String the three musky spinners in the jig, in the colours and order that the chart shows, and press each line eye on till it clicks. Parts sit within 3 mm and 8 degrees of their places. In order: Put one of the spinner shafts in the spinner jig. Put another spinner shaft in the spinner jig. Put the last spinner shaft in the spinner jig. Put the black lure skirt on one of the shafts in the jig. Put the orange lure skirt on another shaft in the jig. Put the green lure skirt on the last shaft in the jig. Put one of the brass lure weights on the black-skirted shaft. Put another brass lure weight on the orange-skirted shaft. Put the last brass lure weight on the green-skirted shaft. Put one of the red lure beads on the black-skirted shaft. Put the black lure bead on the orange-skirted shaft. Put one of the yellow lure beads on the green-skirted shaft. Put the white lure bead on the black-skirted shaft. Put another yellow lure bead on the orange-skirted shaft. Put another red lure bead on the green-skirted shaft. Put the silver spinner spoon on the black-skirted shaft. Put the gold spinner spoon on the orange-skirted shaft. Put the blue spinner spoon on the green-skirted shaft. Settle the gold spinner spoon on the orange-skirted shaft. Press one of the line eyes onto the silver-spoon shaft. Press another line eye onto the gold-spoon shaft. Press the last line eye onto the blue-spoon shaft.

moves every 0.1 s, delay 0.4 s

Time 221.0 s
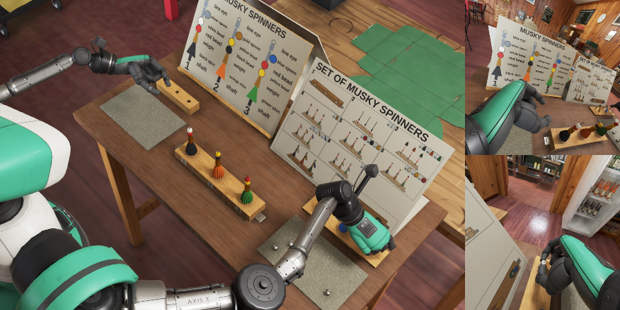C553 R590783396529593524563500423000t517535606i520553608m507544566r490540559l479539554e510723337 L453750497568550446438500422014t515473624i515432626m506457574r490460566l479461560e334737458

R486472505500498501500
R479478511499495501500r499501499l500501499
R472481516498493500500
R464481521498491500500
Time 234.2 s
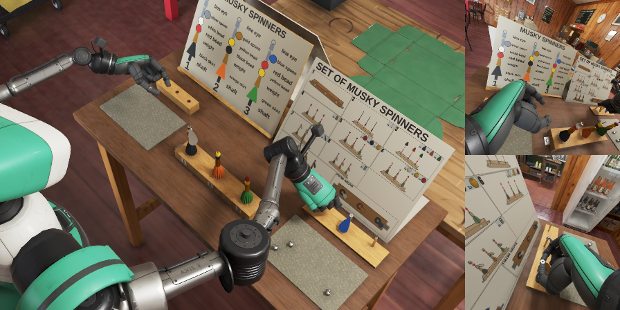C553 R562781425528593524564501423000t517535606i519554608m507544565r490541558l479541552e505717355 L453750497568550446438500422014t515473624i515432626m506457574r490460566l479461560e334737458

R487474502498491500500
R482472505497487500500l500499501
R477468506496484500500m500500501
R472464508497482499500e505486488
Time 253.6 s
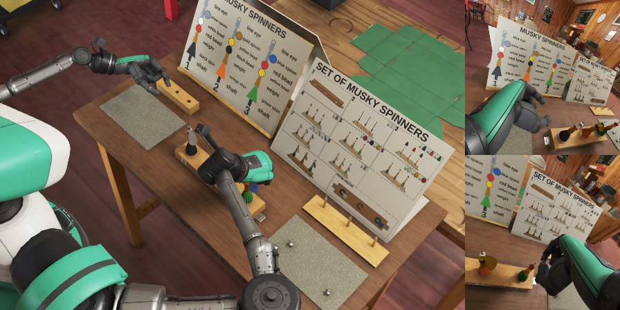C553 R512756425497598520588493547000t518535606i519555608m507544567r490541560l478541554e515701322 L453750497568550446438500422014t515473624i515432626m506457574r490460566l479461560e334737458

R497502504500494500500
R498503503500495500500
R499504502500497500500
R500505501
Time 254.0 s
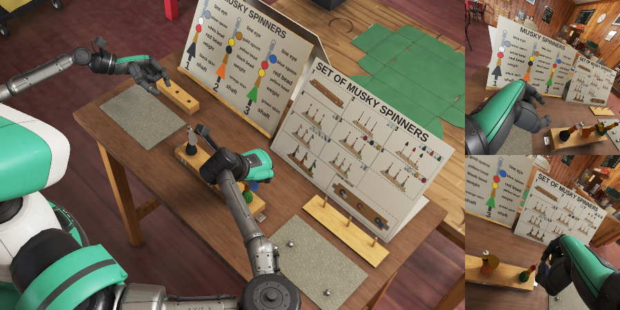C553 R512756426496598519585493552000t518535606i519555608m507544567r490541560l478541554e515702321 L453750497568550446438500422014t515473624i515432626m506457574r490460566l479461560e334737458

R500506500
R500506500
R500505500
R500505500
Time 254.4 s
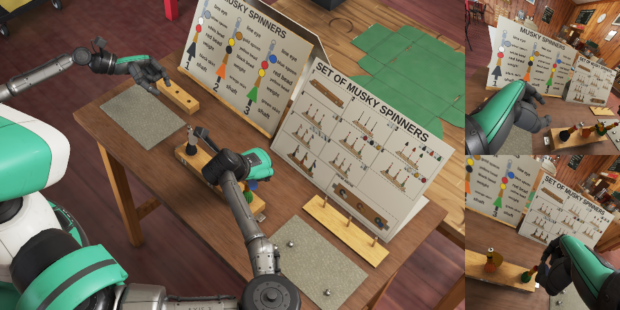C553 R511758428495598519582493557000t518535606i519555608m507544567r490541560l478541554e515702322 L453750497568550446438500422014t515473624i515432626m506457574r490460566l479461560e334737458

R500506500
R499506500
R499505500
R500505500
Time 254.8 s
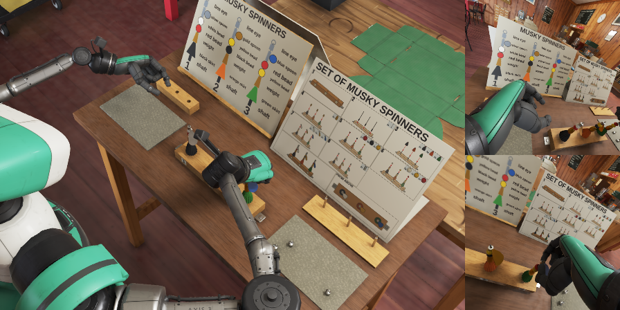C553 R511760428495598519582493557000t518535606i519555608m507544567r490541560l478541554e515703322 L453750497568550446438500422014t515473624i515432626m506457574r490460566l479461560e334737458

R500504500t500501500i500499500
Rt499500500i500499500
Rt500499500i500501500
Rt500498500i500502500
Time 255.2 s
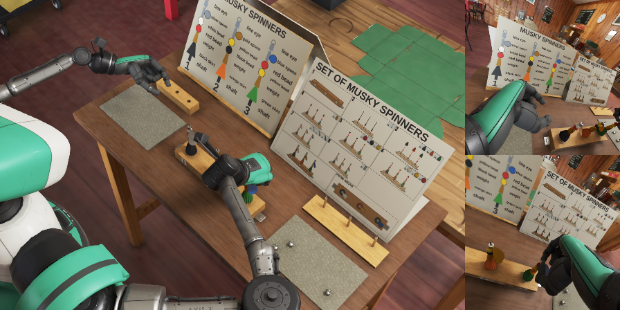C553 R511763428495598519582493557000t518535606i519555608m507544567r490541560l478541554e515704322 L453750497568550446438500422014t515473624i515432626m506457574r490460566l479461560e334737458

Rt501497499i500503499
Rt500497500
Rt500496500i499507500m500500503r500500502l500500502
Rt500498500m500500504r500499504
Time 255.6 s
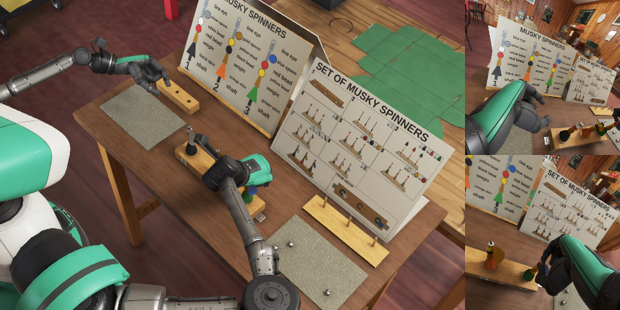C553 R511764428495598519582493557001t517534606i519556608m507544567r490541560l478541554e515705322 L453750497568550446438500422014t515473624i515432626m506457574r490460566l479461560e334737458

Rt500499500m500500505r500499505l500500503
Rr500499503
Rm500500503r500500502
Rr500500501l500499501
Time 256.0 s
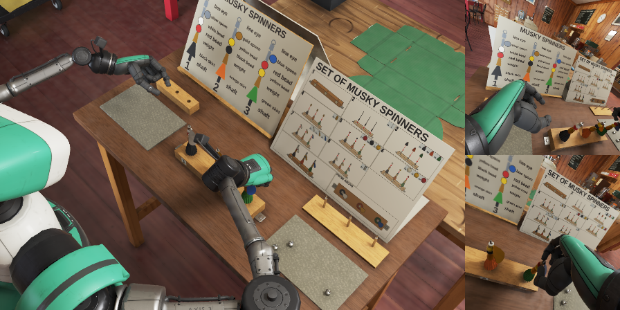C553 R511764428495598519582493557007t518530606i518561608m507544569r490541561l478541555e515705322 L453750497568550446438500422014t515473624i515432626m506457574r490460566l479461560e334737458

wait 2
R500492499l501500501
R500483499l501500501
R500472500
R498466502l500499501
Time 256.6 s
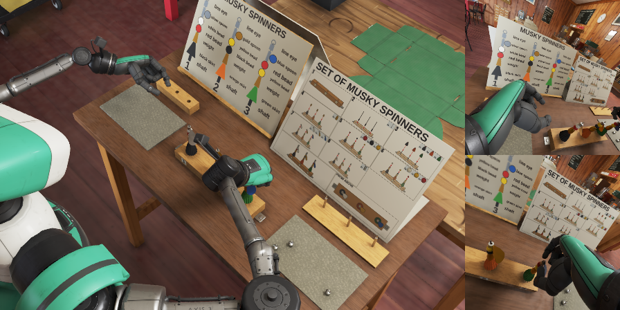C553 R511764428495598519582493557009t518529606i518564608m507543574r490540565l478540558e515705322 L453750497568550446438500422014t515473624i515432626m506457574r490460566l479461560e334737458

R494472506501500502500
R488484512502501503500
R480497521504503505500
R472503529505504507500e497502531
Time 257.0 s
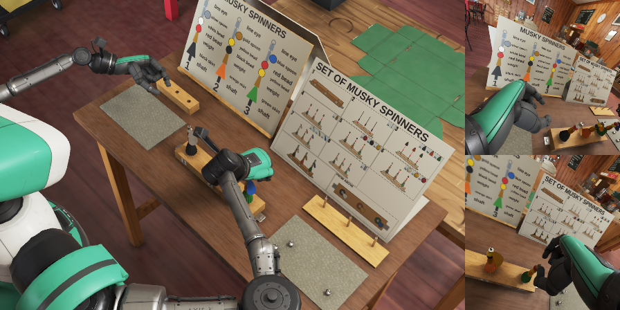C553 R511756428495598519582493557009t518529606i518564608m507543574r490540566l479540559e515702321 L453750497568550446438500422014t515473624i515432626m506457574r490460566l479461560e334737458

R467507533506505509500e495504535
R467506533506505508500
R473504526506504506500
R483503517504503504500
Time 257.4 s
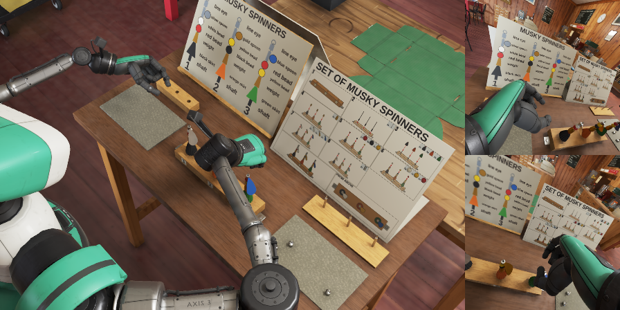C553 R505750434491597524584495555009t518529606i518564608m507543574r490540566l478539560e515700326 L453750497568550446438500422014t515473624i515432626m506457574r490460566l479461560e334737458

R492502508
R498500502501500501500
hold
hold
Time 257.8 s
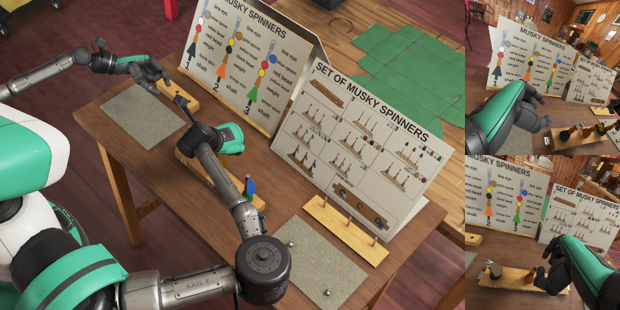C553 R493752447483593532587499549009t518529606i518564608m507543574r490540566l478539560e513702339 L453750497568550446438500422014t515473624i515432626m506457574r490460566l479461560e334737458

R499504500
R499509500
R500514500
R500515500
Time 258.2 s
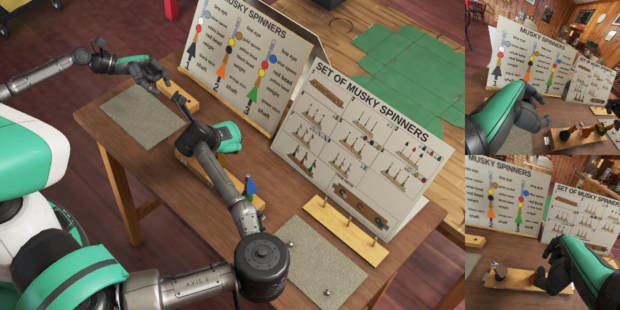C553 R492753448482593533587500548009t518529606i518564608m507543574r490540566l478539560e512703341 L453750497568550446438500422014t515473624i515432626m506457574r490460566l479461560e334737458

R500515500
R500514500
R500514500
R500511500
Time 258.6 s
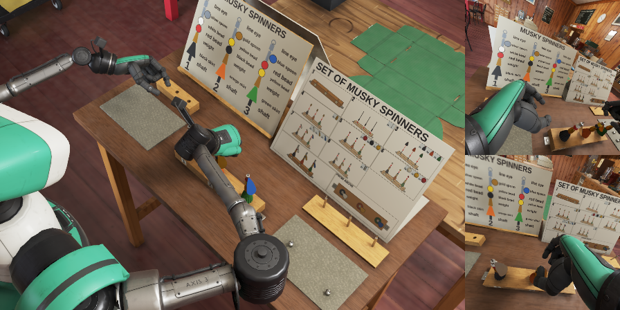C553 R492757448482593533587500549009t518529606i518564608m507543574r490540566l478539560e512705341 L453750497568550446438500422014t515473624i515432626m506457574r490460566l479461560e334737458

R500507500
hold
hold
Rt500502501i500497500
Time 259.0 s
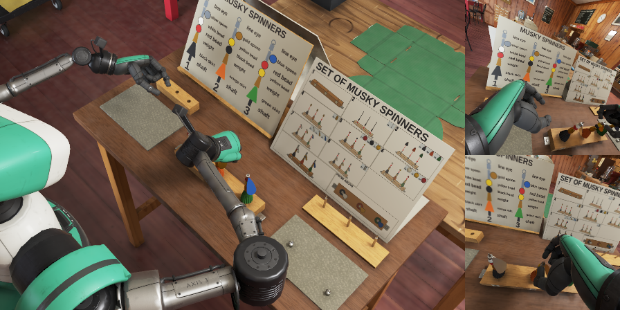C553 R492763448482593533587500549009t518529606i518564608m507543574r490540566l478539560e512708342 L453750497568550446438500422014t515473624i515432626m506457574r490460566l479461560e334737458

Rt500505501i501495500
hold
Ri501495500
Rt500502500i500495500
Ri500495500
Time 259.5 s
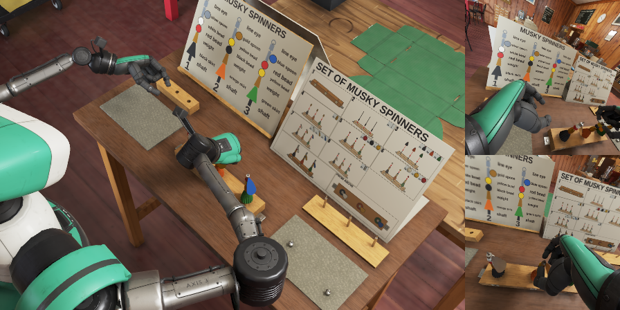C553 R492764448482593533587500549009t518530606i518564608m507543574r490540566l478539560e512708342 L453750497568550446438500422014t515473624i515432626m506457574r490460566l479461560e334737458

Rt500499499i500499499
Rt500502497i500498497m500500498r500501498l501501498
Rt500504496i500497497m500500497r500500497
Rt500505498i501495498m500500497l501501497
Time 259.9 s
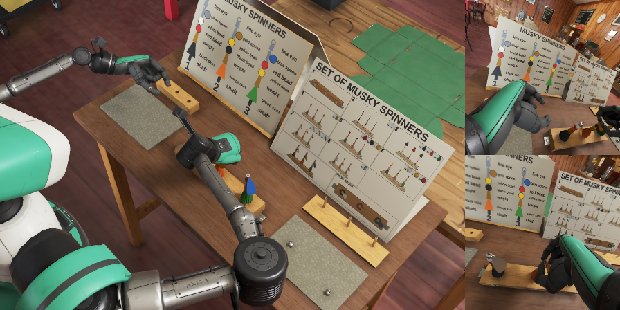C553 R492764448482593533587500549002t518534607i519558608m507543574r490540566l478539560e512708342 L453750497568550446438500422014t515473624i515432626m506457574r490460566l479461560e334737458

Rm500500497r500500497
Rm500500497r500500497l500500498
Rm500500497l500500498
Rt500502500i500498500m500500497r500500497l500500498
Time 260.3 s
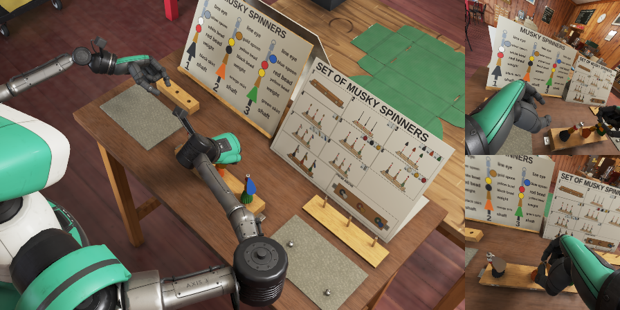C553 R492764448482593533587500549001t518534606i519556607m507544573r490540564l479540558e512708342 L453750497568550446438500422014t515473624i515432626m506457574r490460566l479461560e334737458

Rm500500497l500501498
R500501500500501500500t500503499i500497499m500500497r500501497l500501498
R500501500500503500500t501504498m500500497l500501498
R500501500500506500500i501496499r500501498l500501498
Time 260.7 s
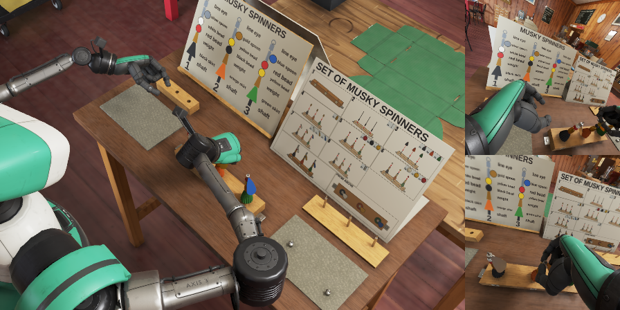C553 R492764448482593533587500549000t517535605i519554606m507544569r490540561l479540555e512708342 L453750497568550446438500422014t515473624i515432626m506457574r490460566l479461560e334737458

R499501500500508500500m500501498l500501498
R499501500500509500500r500501499
R499501500500509500500
R500501500500507500500
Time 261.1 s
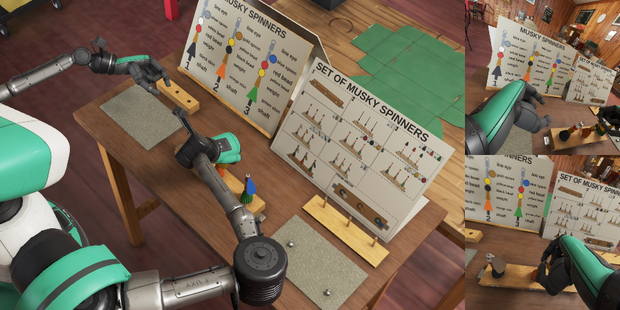C553 R492764448482593533588500547000t517535606i519554607m507544565r490541558l478541553e512708342 L453750497568550446438500422014t515473624i515432626m506457574r490460566l479461560e334737458

R500501500500504500500t500503499i500498499r500501499
Rt500501500i500499500r500501500
Rt500499500i500501500r500499500
Rt500499500i500502500
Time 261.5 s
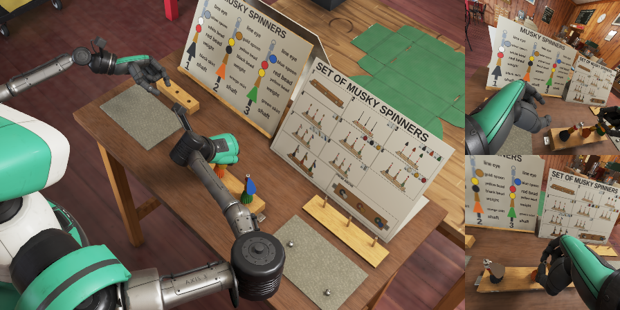C553 R492763448486593535593500536000t518535606i520553607m507545563r490542557l478542551e511709345 L453750497568550446438500422014t515473624i515432626m506457574r490460566l479461560e334737458

Rt500498500i500503500r500499500
Rt500497501i500503501
Rt500494500i499508501m500500502r500500502l500499501
Rt500496500i498510501m500499505r500500504
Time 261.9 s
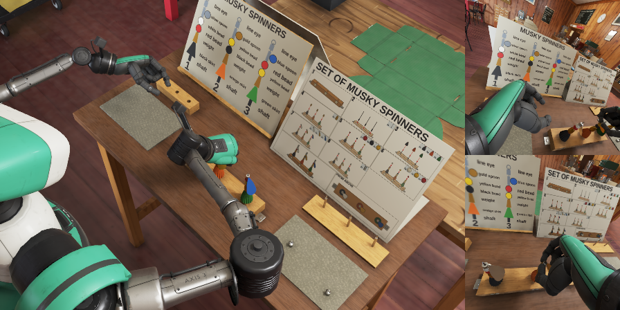C553 R492764448488593536594500533000t518535606i520553607m507545563r490542556l478542551e511709346 L453750497568550446438500422014t515473624i515432626m506457574r490460566l479461560e334737458

Rt500499500i498511502m500498507r500499503l501498505
Ri498508501m499499507r500499506l501499503
Rt500501500i499502501m499500506l501499506
Ri500498500r500500504
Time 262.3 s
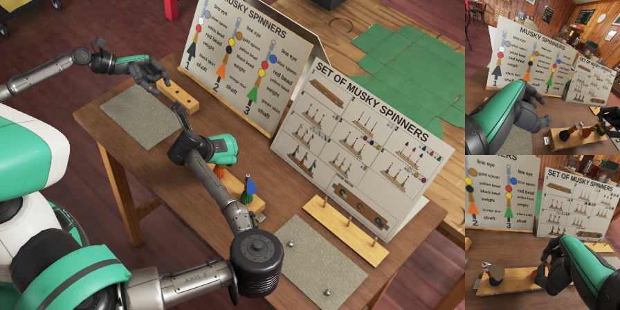C553 R492764448488593536594500533004t518531607i520557606m507545564r490541557l478542551e511709346 L453750497568550446438500422014t515473624i515432626m506457574r490460566l479461560e334737458

Rr500500502l500499504
Ri500497500r500500502
hold
R500498500i500499500
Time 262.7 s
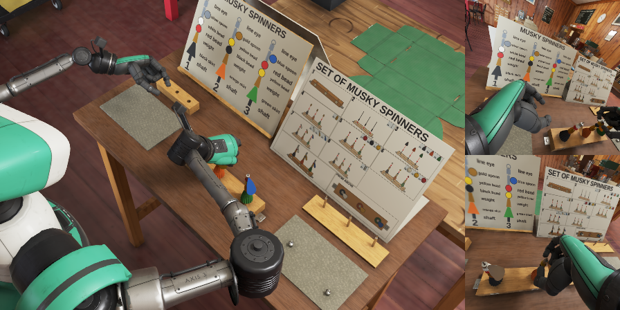C553 R492764448488593536594500533010t518530607i517568608m506543572r490540563l479540556e511709346 L453750497568550446438500422014t515473624i515432626m506457574r490460566l479461560e334737458

R500491500
R500482499m500500501
R502476496
R506475493499500500500t500499500
R513482487498498499500
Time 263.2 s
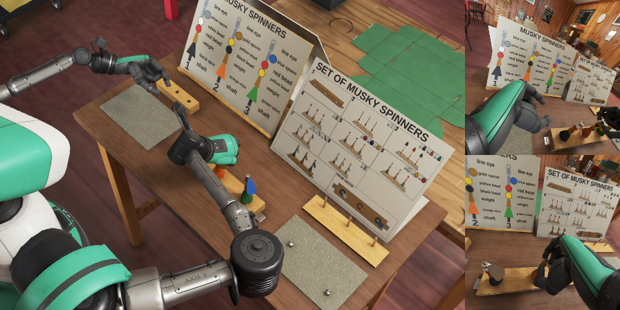C553 R492764448488593536594500533009t518530606i517565608m506543574r490540566l478539560e511709346 L453750497568550446438500422014t515473624i515432626m506457574r490460566l479461560e334737458

R519492480496495498500
R529498470495492497500
R536499463494490496500
R540499458494490496500
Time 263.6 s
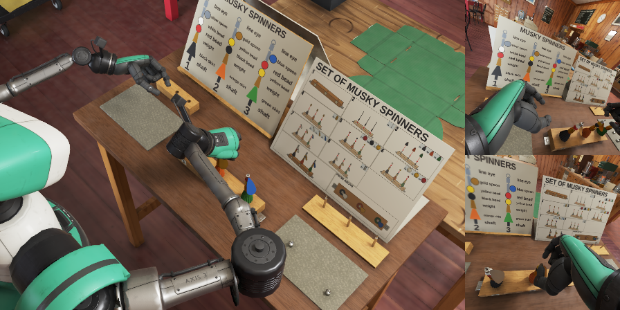C553 R493755447488593536594500533009t518530606i518565608m506543574r490540566l478539560e511705344 L453750497568550446438500422014t515473624i515432626m506457574r490460566l479461560e334737458

R541499458494490496500
R540502458493490495500
R539507460493489495500
R536519463493489495500
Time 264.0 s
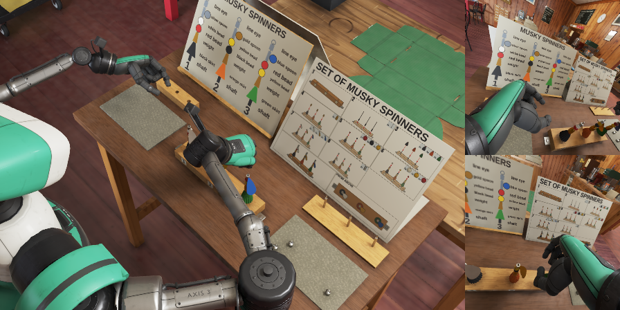C553 R503753435488595528591499542009t517529606i518565608m506543574r490540566l478539560e515703330 L453750497568550446438500422014t515473624i515432626m506457574r490460566l479461560e334737458

R533530467493490495500
R527541472493490495500
R523546476493490495500e497506488
R521548478494490496500
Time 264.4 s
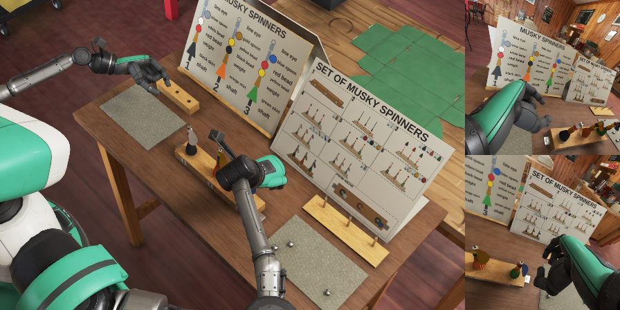C553 R520754418491598518583497555009t517529606i518565608m506543574r490540566l478539560e514702310 L453750497568550446438500422014t515473624i515432626m506457574r490460566l479461560e334737458

R520545480495491496500
R516536483496494497500
R511524488497496498500
R505511494
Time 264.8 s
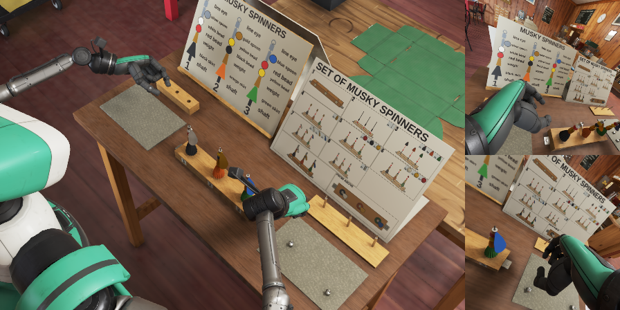C553 R531770405496600507574499567009t517529606i518565608m506543574r490540566l478539560e512705301 L453750497568550446438500422014t515473624i515432626m506457574r490460566l479461560e334737458

hold
hold
hold
hold
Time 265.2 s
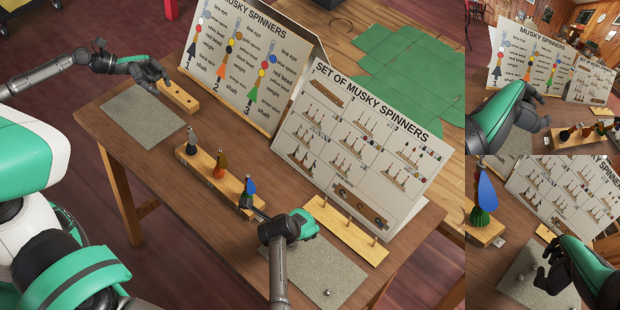C553 R538785398499600500567500575009t517529606i518565608m506543574r490540566l478539560e512708300 L453750497568550446438500422014t515473624i515432626m506457574r490460566l479461560e334737458

hold
R500506500
R500512500
R500519500
R500520500
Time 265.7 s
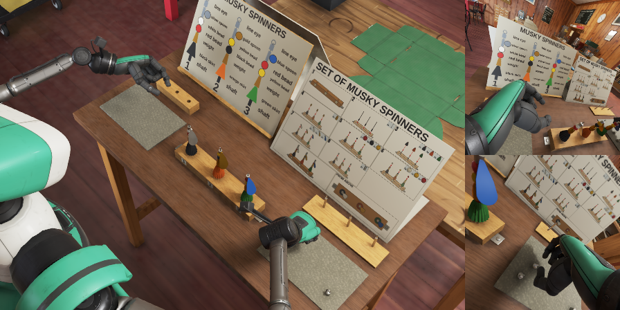C553 R538786397500600500566500575009t517529606i518565608m506543574r490540566l478539560e512708299 L453750497568550446438500422014t515473624i515432626m506457574r490460566l479461560e334737458

R499517500
R500510500
R500505500
hold
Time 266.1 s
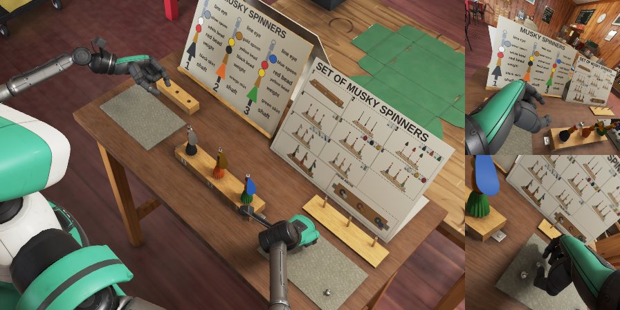C553 R538791397500600500566501575009t517529606i518565608m506543574r490540566l478539560e512710301 L453750497568550446438500422014t515473624i515432626m506457574r490460566l479461560e334737458

hold
Rt500503500i500497500
Rt500505500i501495500
Ri501495500
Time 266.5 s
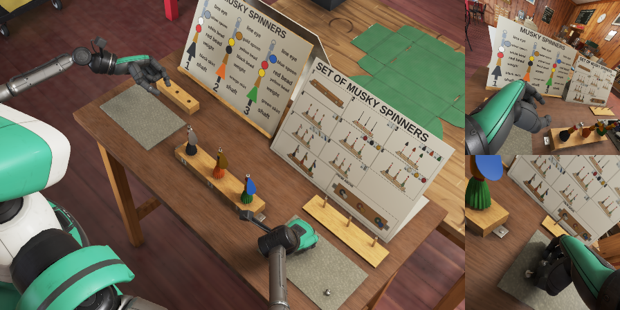C553 R538795398499600500566501575009t517529606i518564608m506543574r490540566l478539560e512711302 L453750497568550446438500422014t515473624i515432626m506457574r490460566l479461560e334737458

Ri501495500
Ri500495500
Rt500501500i500495500
Rt500498499i500499499
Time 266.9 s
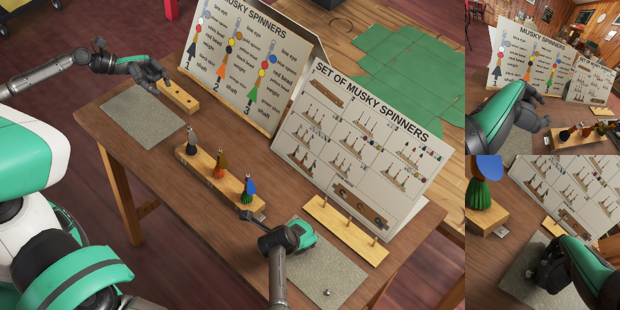C553 R538795398500600500566500575005t518532606i518561608m506543574r490540566l478539560e512712302 L453750497568550446438500422014t515473624i515432626m506457574r490460566l479461560e334737458

Rt501502498i501498498m500500498r500500499l501500499
Rt501504497i501496496m500500497r500500497l501500497
Rt501505498m500500497
Rt500505498i501494498m500500497r500500497
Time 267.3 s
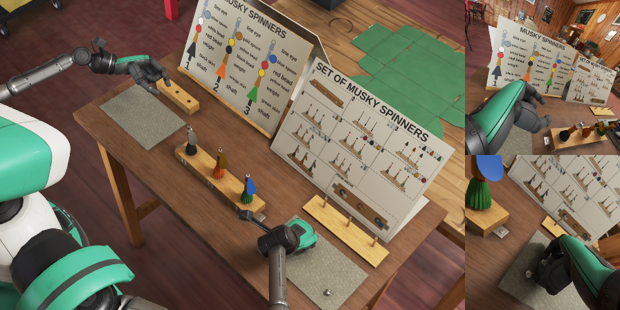C553 R538795398500600500566500575002t517533607i518557609m506543574r490540566l478539560e512711302 L453750497568550446438500422014t515473624i515432626m506457574r490460566l479461560e334737458

Rm500500497r500500497l501500497
Rm500500497
Rt500505498m500500497r500500497
Rm500500497r500500497l500500498
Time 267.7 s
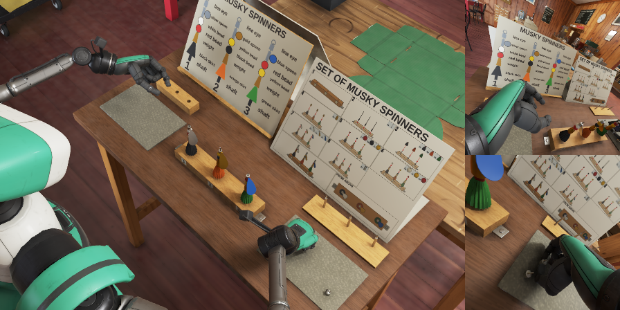C553 R538795398500600500566500575001t518534605i519557607m506543571r490540563l479539557e512712302 L453750497568550446438500422014t515473624i515432626m506457574r490460566l479461560e334737458

R500498500
R500493500m500500497r499501498l500501498
R500486500
R500476500
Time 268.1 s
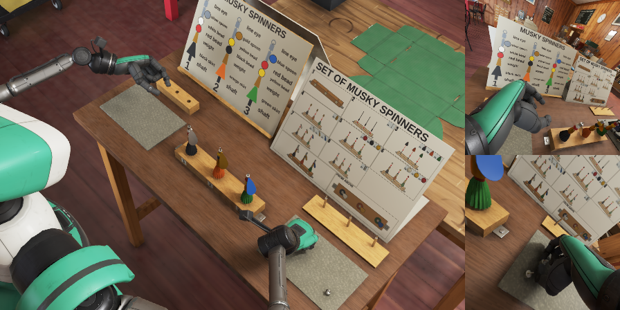C553 R538795398500600500566500575001t518534606i519557608m506543568r491540560l480539554e512712302 L453750497568550446438500422014t515473624i515432626m506457574r490460566l479461560e334737458

R499466501m500501498r500501499l500501499
R493457507
R486453514500500499500
R480453520m500501500r500501499l500501499e503486508
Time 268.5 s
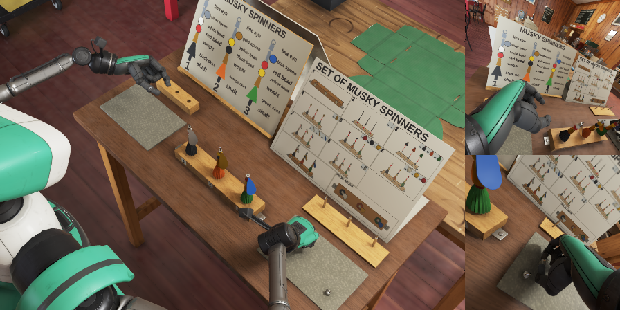C553 R538792398500600500566500575001t518534606i519557608m506543564r490540558l479540552e512711301 L453750497568550446438500422014t515473624i515432626m506457574r490460566l479461560e334737458

R477455524e505485515
R474458527500500500500e505487521
R471463530r499502499e505489526
R468469534501499499500e505489532
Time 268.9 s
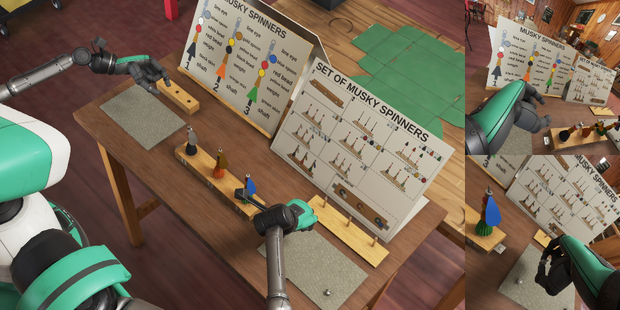C553 R535774401501600500567499575001t518534606i519557608m506544563r490541557l479541551e512706299 L453750497568550446438500422014t515473624i515432626m506457574r490460566l479461560e334737458

R464480536e504491540
R462490538500500499500e502496546
R462493541e499495548
R461501540
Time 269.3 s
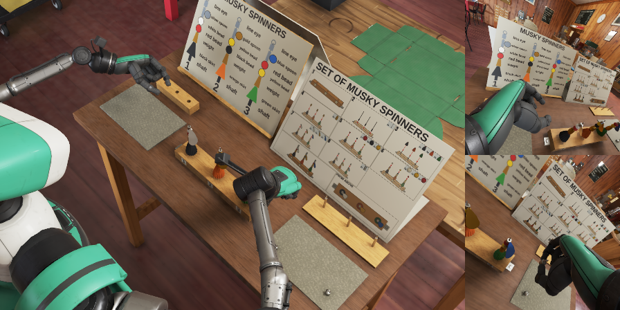C553 R524757413501600501567499575001t518534606i519557608m506545563r490543556l478542551e514701307 L453750497568550446438500422014t515473624i515432626m506457574r490460566l479461560e334737458

R461501540501500499500
R461501541
R461501541501500499500
R461501540
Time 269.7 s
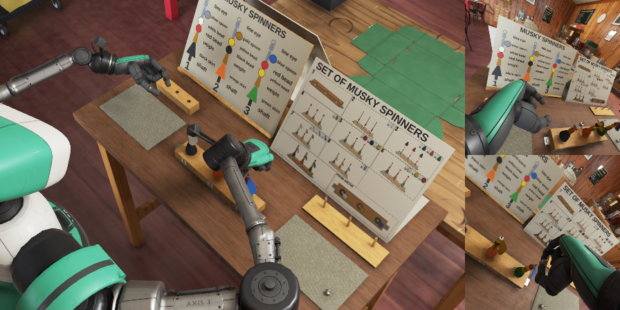C553 R509754429503600501566498575001t518534606i519557608m506545563r490543556l478542551e515698325 L453750497568550446438500422014t515473624i515432626m506457574r490460566l479461560e334737458

R461501540501500499500
R462501539
R464501537501500499500
R473501528
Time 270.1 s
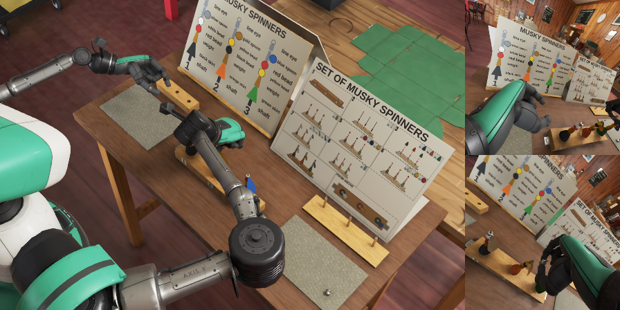C553 R494754446504600502566496575001t518534606i519557608m506545563r490543556l478542551e511698346 L453750497568550446438500422014t515473624i515432626m506457574r490460566l479461560e334737458

R482500518
R492500508
hold
R501500500
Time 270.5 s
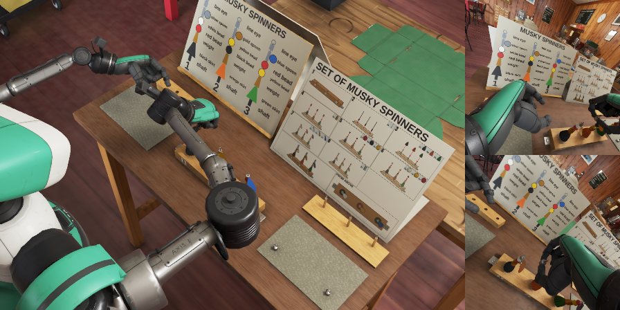C553 R479755462505600502566495575001t518534606i519557608m506545563r490543556l478542551e501699365 L453750497568550446438500422014t515473624i515432626m506457574r490460566l479461560e334737458

hold
hold
R498500501501500500500
R497501502502500501500
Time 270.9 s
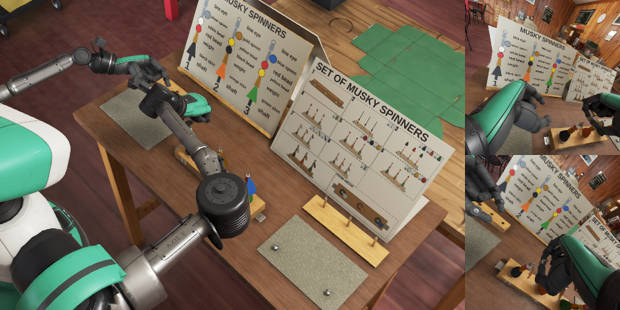C553 R476755465505600502566495575001t518534606i519557608m506545563r490543556l478542551e497699370 L453750497568550446438500422014t515473624i515432626m506457574r490460566l479461560e334737458

R496502502503500501500
R496502502502500501500
R497503502502500501500
R498504502
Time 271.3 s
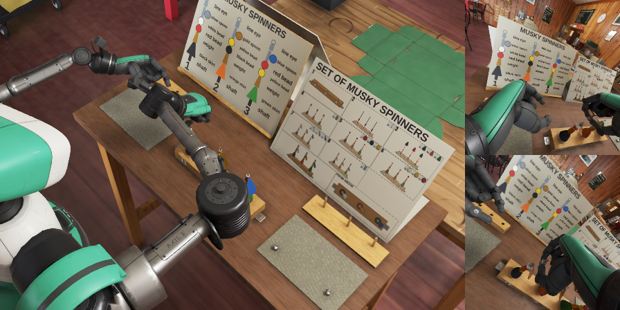C553 R475755466505600503566494575001t518534606i519557608m506545563r490543556l478542551e497700370 L453750497568550446438500422014t515473624i515432626m506457574r490460566l479461560e334737458

R499505500
R499505500
R500506500
R500505500
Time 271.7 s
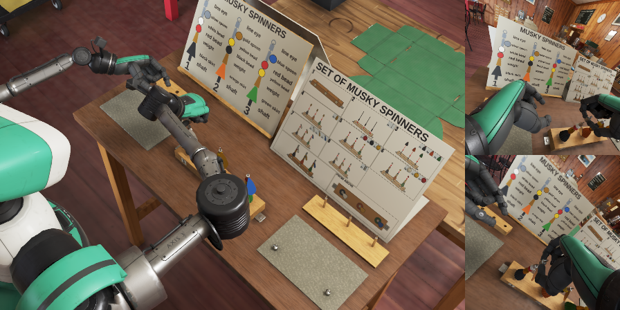C553 R474757467503600507566493574001t518534606i519557608m506545563r490543556l478542551e497701370 L453750497568550446438500422014t515473624i515432626m506457574r490460566l479461560e334737458

R500503500
hold
hold
R500500499
